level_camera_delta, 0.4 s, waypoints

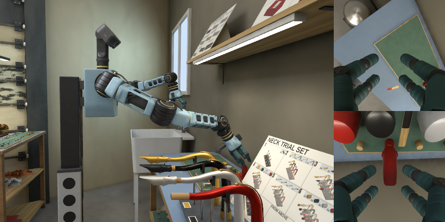R 374 320 1198, 58 81 6, -11 0 99, 37, tips 18 -27 131, 19 27 131, -19 27 131, -19 -26 131. L 85 111 1654, 28 96 1, 87 -24 -44, 31, tips 19 24 131, 19 -24 131, -19 -23 131, -19 23 131. Base. Camera 427, 0 7 100, 100 -1 0

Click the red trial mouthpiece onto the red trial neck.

R521528503500501500491t500505500i500495500m500496500r500505500 L500500501500500500501t500500499i500500500m500500500r500500500
